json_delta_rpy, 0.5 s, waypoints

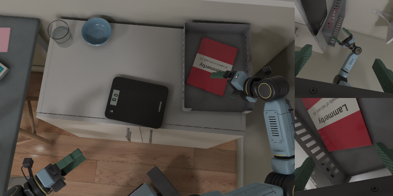R 246 -620 85, 52 18 -84, -80 -26 -55, 110. L 353 -83 186, -1 -99 -16, 0 -16 99, 110. Camera 192 -225 1084, 19 -15 -97, -63 -78 0

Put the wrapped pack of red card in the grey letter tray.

{"right": {"position": {"x": 10.2, "y": -25.2, "z": 81.7}, "rotation": {"roll": 0.0, "pitch": 0.1, "yaw": 0.0}}, "left": {"position": {"x": 0.2, "y": 0.1, "z": 0.2}, "rotation": {"roll": 0.1, "pitch": 0.1, "yaw": 0.0}}}
